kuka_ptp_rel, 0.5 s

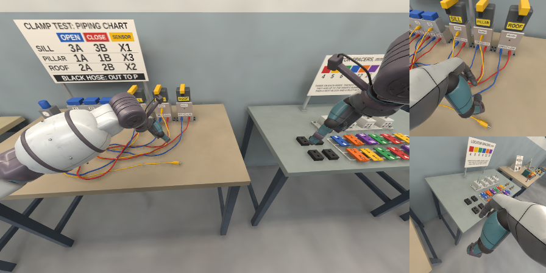R joints 126 83 -81 139 69 -104 114, 540 -392 258, 14 17 -98, 50 -86 -8, 60, tips 22 3 153, 21 113 154, 9 54 92. L joints 89 49 -60 115 50 -84 102, 741 140 96, 4 -48 -88, -81 -53 25, 13, tips 24 -34 133, 26 -82 135, 9 -54 93. Torso joints 420. Base. Head -4 40. Camera 227 -6 532, 76 -5 -64, -7 -100 0

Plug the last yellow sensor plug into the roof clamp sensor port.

R: PTP_REL {A1 -0.01, A2 0.00, A3 -0.01, A4 -0.05, A5 -0.01, A6 0.03, A7 -0.03}
R: GRIP(60.7)
L: PTP_REL {A1 -2.36, A2 7.92, A3 0.09, A4 5.51, A5 1.24, A6 11.39, A7 -18.05}
L: GRIP(13.0)
